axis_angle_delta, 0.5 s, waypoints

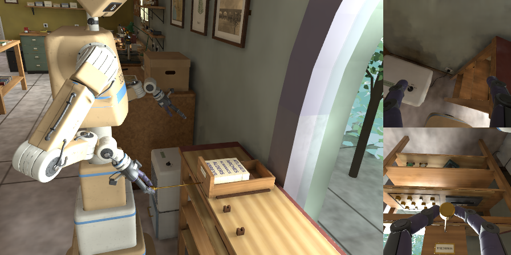R 176 -253 35, 62 0 -78, 1 100 1, 18, tips 0 -18 145, 0 17 146. L 412 301 102, 64 0 -77, 30 -92 25, 126, tips 0 74 146, 0 -74 147. Base. Camera 45 -1110 667, 28 87 -40, 96 -29 5

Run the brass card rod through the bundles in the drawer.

right position: 2.0 0.0 -0.1; rotation: -0.97 0.22 0.11 0.5; gripper: 0.4; thumb: 0.0 2.0 -0.9; index: 0.0 -3.0 -1.4
left position: 0.0 0.0 0.0; thumb: 0.0 0.0 0.0; index: 0.0 0.0 0.0
base: 0.0 0.0 0.0
